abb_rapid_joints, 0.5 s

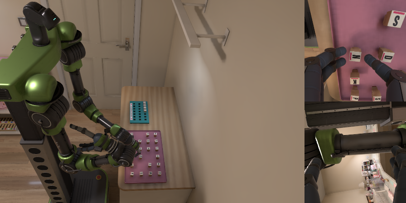R joints 17 0 129 0 108 0, 176 -251 581, -95 29 -11, 10 -3 -99, 126, tips 0 -75 146, 12 74 147, -12 74 147. L joints -38 -1 85 154 52 44, 437 -10 50, -2 0 -100, 100 -8 -2, 33, tips 0 26 146, 12 -25 147, -12 -25 147. Torso joints 785. Base. Camera 389 -869 1410, 12 71 -69, 99 -7 10
T_ROB_R: MoveAbsJ [17.2,-0.1,128.7,0.0,107.6,0.2], vmax, fine, tool0;
T_ROB_R: g_MoveTo 126.1;
T_ROB_R: Set_thumb [0.0,-74.8,145.6];
T_ROB_R: Set_index [11.5,73.6,146.7];
T_ROB_R: Set_middle [-11.5,73.6,146.7];
T_ROB_L: MoveAbsJ [-37.9,-1.2,84.8,153.9,52.3,43.9], vmax, fine, tool0;
T_ROB_L: g_MoveTo 33.3;
T_ROB_L: Set_thumb [0.0,25.8,146.0];
T_ROB_L: Set_index [11.5,-24.6,146.6];
T_ROB_L: Set_middle [-11.5,-24.6,146.8];
Set_torso [784.7];
Set_base [0.0,0.0,0.0];

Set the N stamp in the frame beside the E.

T_ROB_L: MoveAbsJ [-37.9,-0.8,82.1,153.1,50.2,45.1], vmax, fine, tool0;
T_ROB_L: g_MoveTo 14.8;
T_ROB_L: Set_thumb [0.0,15.8,145.0];
T_ROB_L: Set_index [11.5,-15.3,146.5];
T_ROB_L: Set_middle [-11.5,-15.3,146.9];
